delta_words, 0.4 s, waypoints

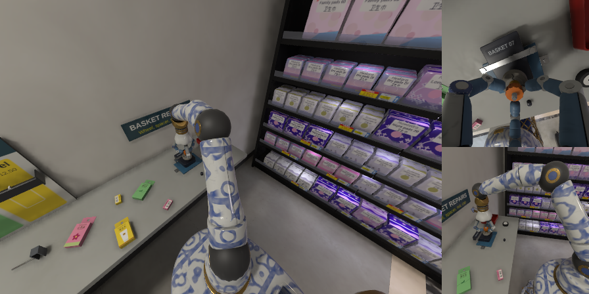R -190 567 593, 0 100 1, 99 0 -12, 36, tips 0 -26 133, 23 13 133, -23 12 132. Base. Camera 650, 0 66 75, 100 0 0

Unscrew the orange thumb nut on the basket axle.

R left 1 cw 31 open 1t500500500i501500500m500500500 B500500500
